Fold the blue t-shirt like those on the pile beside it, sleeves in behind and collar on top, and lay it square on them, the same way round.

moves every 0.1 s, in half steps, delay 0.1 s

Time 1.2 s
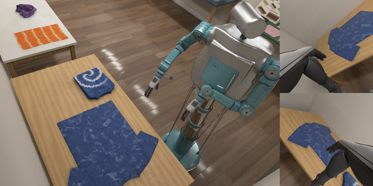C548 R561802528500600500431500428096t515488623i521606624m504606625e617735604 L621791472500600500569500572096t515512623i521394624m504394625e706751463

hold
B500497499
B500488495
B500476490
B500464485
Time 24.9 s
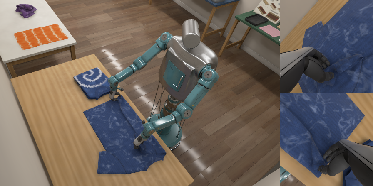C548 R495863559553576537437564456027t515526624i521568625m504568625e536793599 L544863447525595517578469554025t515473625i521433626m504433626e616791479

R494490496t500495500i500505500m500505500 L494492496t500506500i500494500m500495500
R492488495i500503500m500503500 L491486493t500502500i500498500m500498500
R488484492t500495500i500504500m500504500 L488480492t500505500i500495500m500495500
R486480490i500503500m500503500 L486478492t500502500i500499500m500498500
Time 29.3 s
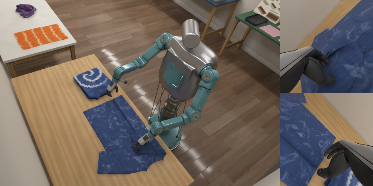C548 R486839550522596515421526445046t514517624i521577625m504577625e539799611 L547867445500600500582500557046t515483625i521423626m504423626e636802482

L463498476
L467498476
L471500479
L473500480
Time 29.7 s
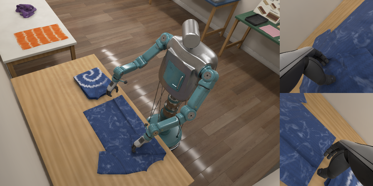C548 R486839550522596515421526445046t514517624i521577625m504577625e539799611 L540866440500600500582500557046t515483625i521423626m504423626e625797480

L477500485
L482498486
L486492490
L489480494
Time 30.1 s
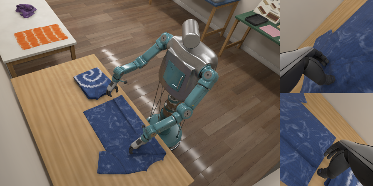C548 R486839550522596515421526445046t514517624i521577625m504577625e539799611 L535866437500600500582500557046t515483625i521423626m504423626e617792480

L492468495
L493460494
L496454495
L497450497
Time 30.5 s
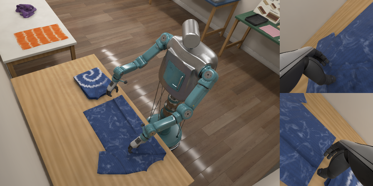C548 R486839550522596515421526445046t514517624i521577625m504577625e539799611 L533859436500600500582500557046t515483625i521423626m504423626e617791478

L495442498
L494442496
L497462497
L500486500
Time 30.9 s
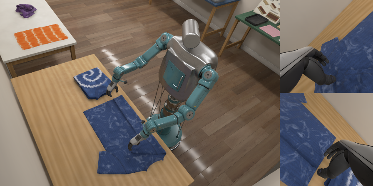C548 R486839550522596515421526445046t514517624i521577625m504577625e539799611 L532848435500600500582500557046t515483625i521423626m504423626e619791476

hold
L500500500
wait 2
R500498500 Le503500492
Re493508505 L500498500e505506490
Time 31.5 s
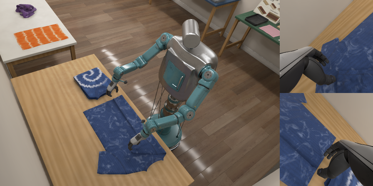C548 R486839550522596515421527445046t514517624i521577625m504577625e539799611 L532847435500600500582500557046t515483625i521423626m504423626e620791476

Re491514504 Le505516492
Re492520501 Le503524492
Re491524499 Le505526492
Re489526500 Le505530490
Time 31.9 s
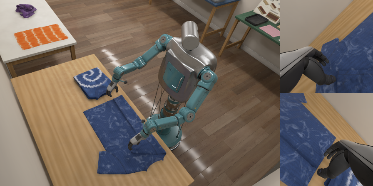C548 R486839550522596515421526445046t514517624i521577625m504577625e538801612 L532847435500600500582500557046t515483625i521423626m504423626e621794474

R499496498e489530498 L500498500e504534488
Re486534497 Le504536488
Re486534497 Le501538487
Re485534495 Le501538487
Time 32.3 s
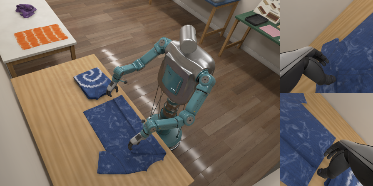C548 R486839550522596515421526445046t514517624i521577625m504577625e536808611 L532847435500600500582500557046t515483625i521423626m504423626e622801471

Re485534495 Le499538485
Re483534494 Le499536485
R500500500e483534494 Le497536486
Re482534492 Le496536484
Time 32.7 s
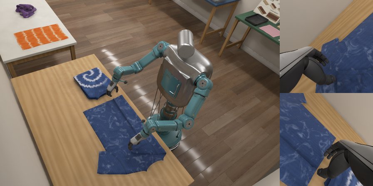C548 R486839550522597515421526445046t514517624i521577625m504577625e532815610 L532847435500600500582500557046t515483625i521423626m504423626e622809468

Re481534490 Le494536485
Re481534490 Le492536486
Re480532488 Le492536486
R500500500e480530488 Le492532486
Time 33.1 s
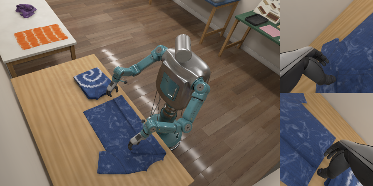C548 R486839550522597515421526445046t514517624i521577625m504577625e528822608 L532847435500600500582500557046t515483625i521423626m504423626e621817465

Re484526491 L499502498e493526488
R500502500e488520492 Le494520490
Re491514493 Le495516493
hold
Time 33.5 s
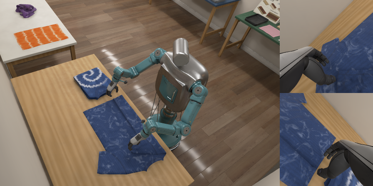C548 R486839550522596515421526445046t514517624i521577625m504577625e525828606 L532847435500600500582500557046t515483625i521423626m504423626e620823463

R500502500e497506497 Le497508497
hold
hold
hold
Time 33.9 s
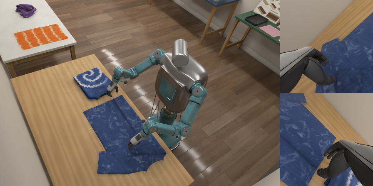C548 R486839550522596515421527445046t514517624i521577625m504577625e524829606 L532847435500600500582500557046t515483625i521423626m504423626e619825462

L501502502
hold
hold
B505500500
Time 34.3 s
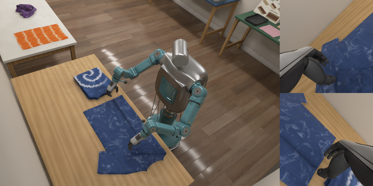C548 R486839550522596515421526445046t514517624i521577625m504577625e524829605 L532847435500600500582500557046t515483625i521423626m504423626e619825462

B516500499
B531499499
B545499499
B553499498
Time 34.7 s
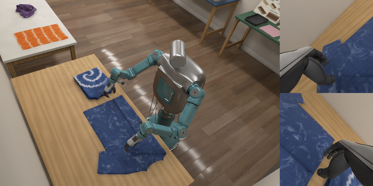C548 R478839545522597515421526445046t514517624i521577625m504577625e518829602 L525847430500600500582501557046t515483625i521423626m504423626e613825458

B555498498
B551498498
B543499499
B531499499
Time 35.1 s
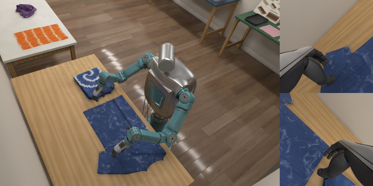C548 R457840533522596515420527446046t514517624i521577625m504577625e498829590 L503847418500600500582500557046t515483625i521423626m504423626e592825446

B516500499
hold
hold
hold
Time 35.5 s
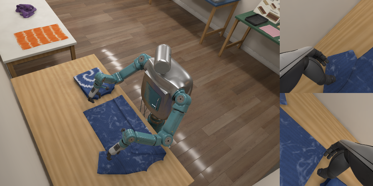C548 R452839530522596515420527446046t514517624i521577625m504577625e491829585 L498847415500600500583500556046t515483625i521423626m504423626e585825441

hold
hold
hold
R497502499 L497502497
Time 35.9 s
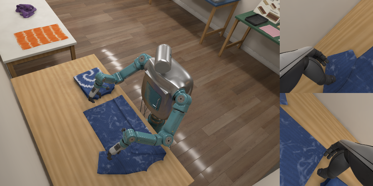C548 R453839530522596515420526446046t514517624i521577625m504577625e491829585 L498847415500600500583500556046t515483625i521423626m504423626e585825441

R482518487498500505500 L478512483
R465536475493500509500 L460524468
R459544471492500512500 L453530462
R461544472492500512500 L453528462
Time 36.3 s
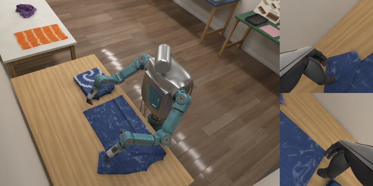C548 R448844526518598512419522445046t514517624i521577625m504577625e492830585 L493850410500600500583500556046t515483625i521423626m504423626e581823441

R467542474490498514500 L459528466
R470540477490498514500 L463528471
R474538482492500512500 L471528475498498501500
R477538485492500512500 L475526480
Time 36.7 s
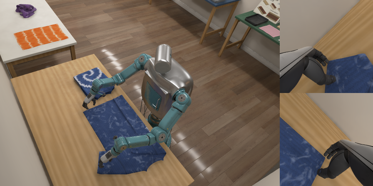C548 R440853521509599506418511443046t514517624i521577625m504577625e494832585 L484856404500600500582500557046t515483625i521423626m504423626e572817443

R483536489490500512500 L482526486
R489534494492500512500 L487526488
R493534494495500508500 L491526493
R494536496 L494528496
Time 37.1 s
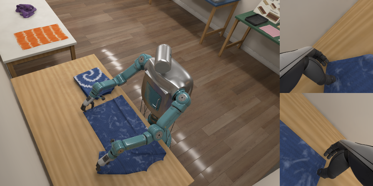C548 R437860519501600500418501443046t514517624i521577625m504577625e497835587 L481862401500600500582500557046t515483625i521423626m504423626e567813445

R497532497 L497526499
R497528499 L499522498
R499522498 L499518498
R499516498 L497514499
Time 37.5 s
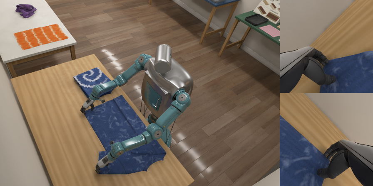C548 R436867518500600500418500443046t514517624i521577625m504577625e499836587 L480867400500600500582500557046t515483625i521423626m504423626e565813446

R500510500 L500510500
R500506500 L500508500
Rt501500500
hold
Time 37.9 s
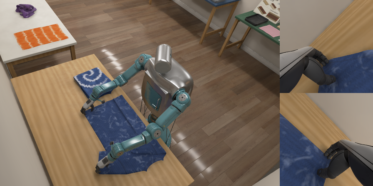C548 R436868518500600500418500443046t515516624i521577625m504577625e500837587 L480869400499600499582501557046t515483625i521423626m504423626e564812447

Lm500500499
Lt501500499
hold
Rt501503500i500498500m500499500 Lt501496499i500502499m500501500
Rt501511498i500493499m500496499 Lt501490499i500505499m500502500
Rt502518497i500489498m500494499 Lt501484498i500510499m500505500
Rt501518497i500489498m500494499 Lt501482497i500511499m500505499
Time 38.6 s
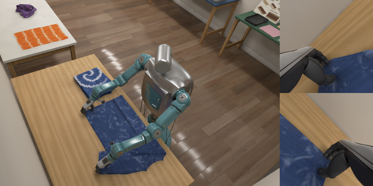C548 R436869518500600500418500443037t515522623i521573625m504575625e500837587 L480869400499600499582501557038t516478624i521426625m504424625e564812447

R500504500t501516497i499490498m500493499 Lt501481495i500513497m500507498
Rt500506499i500495500 L503504501t500491498i500507498m500506499
R503502501t500501500 L503502503t500499500i500502500
R503502503t499496502i500501501m500498501 Lt499505502i500498501m500501501
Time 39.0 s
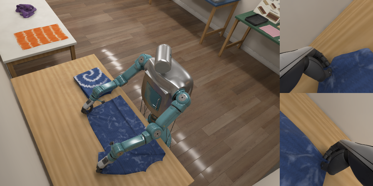C548 R436869518500600500418500443012t516537621i521563623m504567623e500837587 L480869400500600500582500557010t516461620i521438623m504432623e564812447

R503502503t499496502m500499501 L503500501t499506502i500498501
R503502503t499493502i500503501m500501501 L503502503t499505502i500498501m500500501
R504502505t499491502i500504501m500501501 L506502504t500500501i500501501m500502501
R507504506t499490502i500504501 L506502504m500502500
